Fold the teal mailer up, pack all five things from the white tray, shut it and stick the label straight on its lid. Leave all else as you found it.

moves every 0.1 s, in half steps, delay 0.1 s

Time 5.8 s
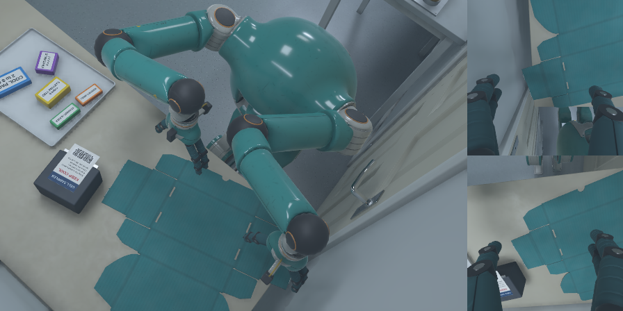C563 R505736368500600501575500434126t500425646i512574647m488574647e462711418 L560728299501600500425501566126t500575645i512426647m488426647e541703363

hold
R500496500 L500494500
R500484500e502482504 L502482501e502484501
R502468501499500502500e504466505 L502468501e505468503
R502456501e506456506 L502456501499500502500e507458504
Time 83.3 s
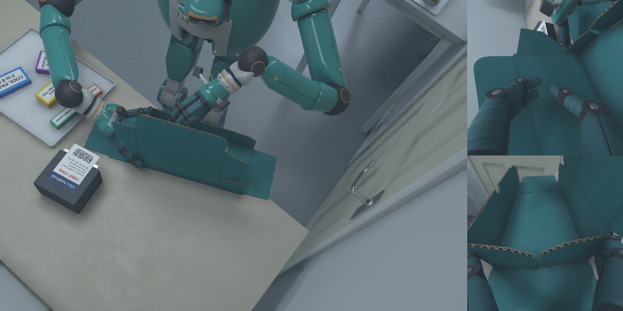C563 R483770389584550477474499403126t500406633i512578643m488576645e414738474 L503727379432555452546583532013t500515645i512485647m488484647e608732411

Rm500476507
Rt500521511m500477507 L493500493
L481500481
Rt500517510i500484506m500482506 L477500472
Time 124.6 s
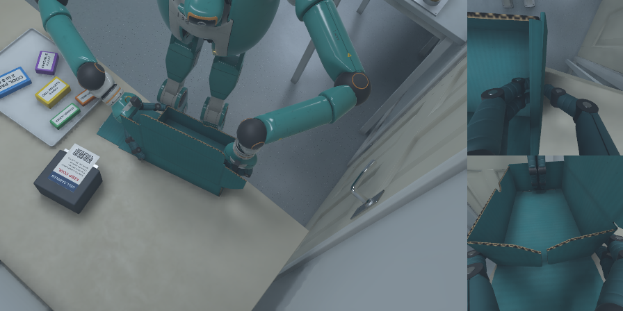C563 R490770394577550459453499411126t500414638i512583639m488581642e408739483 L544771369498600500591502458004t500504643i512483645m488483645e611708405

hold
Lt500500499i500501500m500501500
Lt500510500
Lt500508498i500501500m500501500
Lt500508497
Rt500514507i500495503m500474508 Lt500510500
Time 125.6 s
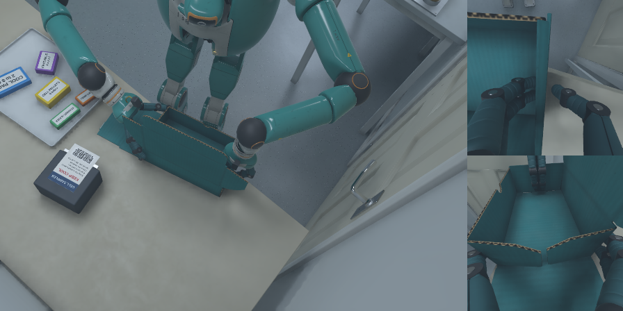C563 R490770394577550459454499411126t500413638i512583640m488581642e408739483 L544771369498600500591502458018t500517645i512482646m488482646e611708405

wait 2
L506500494499500497500i500501500m500501500
L511500490499502495500i500501500m500501500
L511498490495508490500t500502500i500499500m500499500
R501508503503498499500t500516507m500473508 L510496492490514482500t500503500i500498500m500498500
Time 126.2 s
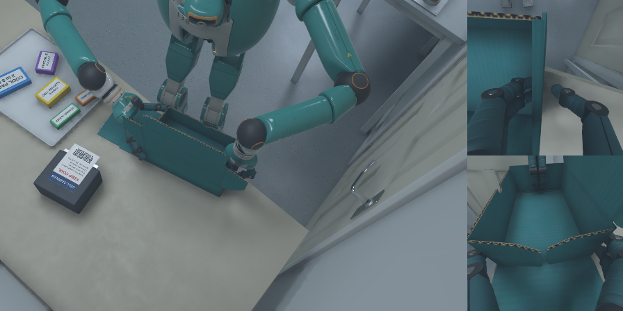C563 R490770394577550459453499412126t500413638i512584640m488581642e409740482 L545771368501600499590499457020t500517645i512480646m488480646e610708404

L504496493486520473500t500505500i500498499m500498499
L501494494482522468500t500510500i500495499m500494499
L498492496479524469500t500517500i500486499m500484499
L497490498478526470500t500516500i500485499m500482499
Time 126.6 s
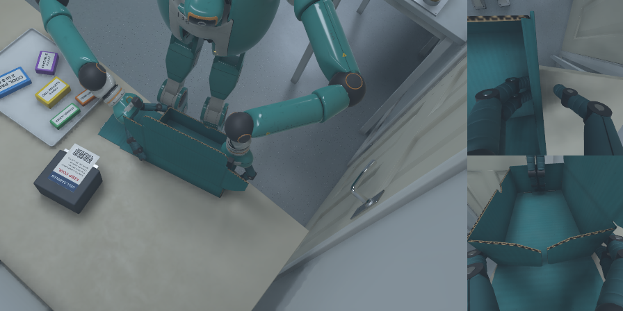C563 R491770394577550459453499412126t500414638i512584640m488581642e409740482 L546769367519597487581477445035t500525645i512471647m488474646e603706402

L494490499477530472500i500487499m500488500
L491490499478532475500i500491499m500497500
L492490502478532479500m500502501
L492488502478532482500i500499501
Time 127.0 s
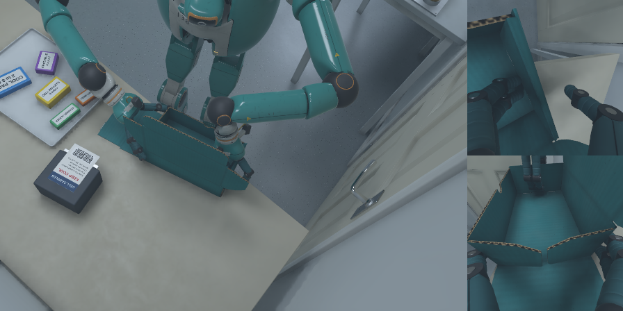C563 R491770394577550459454499411126t500414638i512584640m488581642e409740482 L545767366532588465559452435063t500538645i512456645m488461646e599704400

L492486502480532483500i500502501
L492486502481536486500i500505501
L493486500484538492500i500507501
L495488501487540494500i500508501
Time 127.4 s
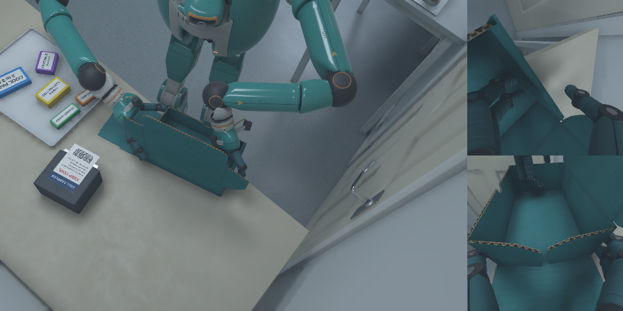C563 R490770394577550460454499411126t500414638i512584640m488581642e409740482 L543763366529577444535437431063t500538645i512454646m488463647e600702400

L493492503492540498500i500509501
L495494501498540499500i500509500
L496496500503540499500i500510500
L496498500503538499500i500510499e538476514
